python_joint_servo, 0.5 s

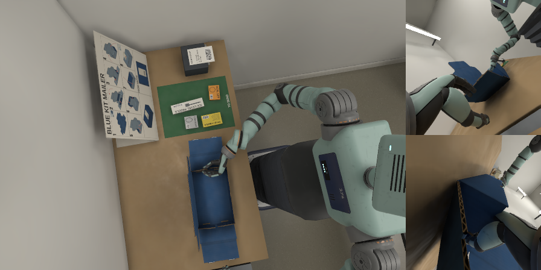R joints 9 30 -28 112 37 -30 -68, 481 -118 57, 93 -1 -36, 2 100 2, 0, tips 14 33 104, 18 42 105, 2 43 105. L joints 23 43 -5 64 154 -102 -62, 464 303 65, 15 -65 -74, -15 73 -67, 50, tips 12 -8 104, 17 -70 106, 3 -71 105. Torso joints 313. Base. Camera 516 -92 1209, -5 -15 -99, -98 18 2
right.servo_j([0.149, 0.532, -0.495, 1.962, 0.641, -0.518, -1.186])
right.gripper.move(0.000)
right.move_thumb(0.014, 0.033, 0.104)
right.move_index(0.018, 0.042, 0.105)
right.move_middle(0.002, 0.043, 0.105)
left.servo_j([0.400, 0.754, -0.092, 1.123, 2.693, -1.776, -1.079])
left.gripper.move(0.050)
left.move_thumb(0.012, -0.008, 0.104)
left.move_index(0.017, -0.070, 0.106)
left.move_middle(0.003, -0.071, 0.105)
torso.move(0.313)
base.move(0.000, 0.000, 0.000)

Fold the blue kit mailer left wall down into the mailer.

right.servo_j([0.145, 0.529, -0.500, 1.947, 0.625, -0.491, -1.205])
right.move_thumb(0.021, 0.063, 0.087)
right.move_index(0.015, 0.020, 0.094)
right.move_middle(0.004, 0.036, 0.101)
left.servo_j([0.412, 0.697, -0.046, 1.056, 2.665, -1.836, -1.077])
left.move_index(0.017, -0.071, 0.105)
left.move_middle(0.003, -0.070, 0.105)
